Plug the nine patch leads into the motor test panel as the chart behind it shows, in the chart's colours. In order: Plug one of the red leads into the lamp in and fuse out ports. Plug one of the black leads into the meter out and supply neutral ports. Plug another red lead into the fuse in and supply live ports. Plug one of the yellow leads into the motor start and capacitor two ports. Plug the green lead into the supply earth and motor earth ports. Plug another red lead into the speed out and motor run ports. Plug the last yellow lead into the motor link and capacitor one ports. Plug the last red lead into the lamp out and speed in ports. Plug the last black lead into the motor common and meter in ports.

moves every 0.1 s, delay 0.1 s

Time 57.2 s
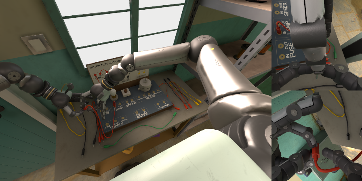C549 R443618320431559459569571486015t500482645i523602629m500514647r477599633e568553342 L440621319570571490510477403005t500513629i523423645m500490631r477422645e374553252 E476549

Rt500505500m500494500
Rt500505500m500495500
Rt500501500m500499500
Rt500512495i500498502m500482491r500503498
Rt500523489i500495505m500467480r500499500
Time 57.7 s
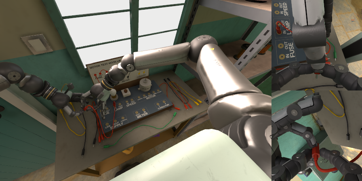C549 R443618320431559459569571486009t500484646i523602629m500511647r477598633e568553342 L440621319570571490510477403005t500513629i523423645m500490631r477422645e374553252 E476549

Rt500530483i500494505m500458470r500496503
Ri500494505m500460471r500494505 Lm500527476
Rt500528484i500494505r500494505
Ri500493505r500493505
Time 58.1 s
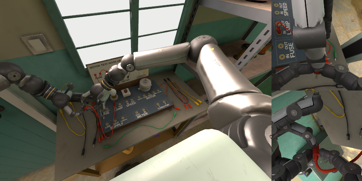C549 R443618320431559459569571486005t500486645i523596635m500509646r477595635e568553342 L440621319570571490510477403005t500513629i523423645m500490631r477422645e374553252 E476549

Ri500493505m500460472
hold
Ri500495503r500496502
Rr500495503
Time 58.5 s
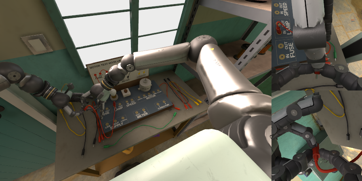C549 R443618320431559459569571486005t500486644i523589640m500509646r477589640e568553342 L440621319570571490510477403005t500513629i523423645m500490631r477422645e374553252 E476549

hold
Ri500497502r500495502
R502499500
hold
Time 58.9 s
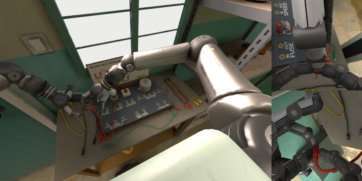C549 R443618320431559459569571486005t500486644i523585642m500509646r477582643e568553342 L440621319570571490510477403005t500513629i523423645m500490631r477422645e374553252 E476549

Rr500496502
Ri500501499
R501499499 Lt500492496m500516489
Lt500501500m500501500
Ri500498501 Lm500499500
